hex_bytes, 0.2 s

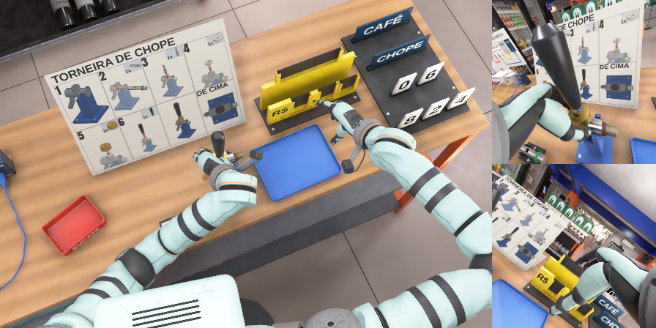R 182 1117 522, -33 91 24, -37 -36 86, 55, tips 13 -7 104, 13 84 105, 6 37 63. L -62 1207 467, 20 89 42, 90 0 -43, 42, tips 13 -11 104, 18 -66 105, 3 -66 105. Base. Camera 2197, 0 94 35, 100 0 0

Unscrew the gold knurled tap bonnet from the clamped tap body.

7F87EE80E8008008008798018577FF80078980180080080080D7F97CA7E97F98347468008008008008008008007F4801800800800
